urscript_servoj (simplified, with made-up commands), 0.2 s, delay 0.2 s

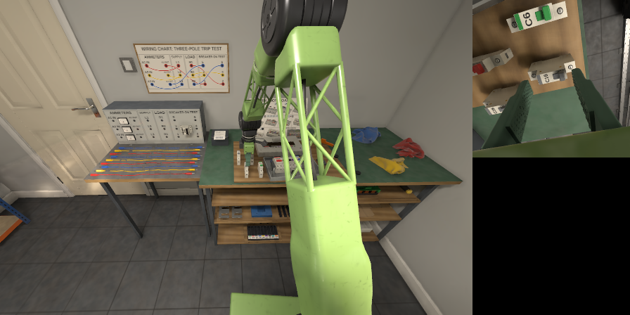R joints -15 32 113 0 34 100, 743 179 102, 0 0 -100, -100 -8 0, 55. Torso joints 581. Base. Head 3 38. Camera 26 199 694, 78 4 -62, 6 -100 0
servoj([-0.2565, 0.5669, 1.9789, 0.0022, 0.5952, 1.7487])
rq_move(120)
set_torso([0.581])
set_base([0.000, 0.000, 0.0000])
set_head([0.0561, 0.6708])

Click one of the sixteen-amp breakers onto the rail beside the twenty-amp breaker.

servoj([-0.2566, 0.5955, 1.9949, 0.0021, 0.5503, 1.7488])
rq_move(110)
set_base([0.000, 0.000, -0.0001])
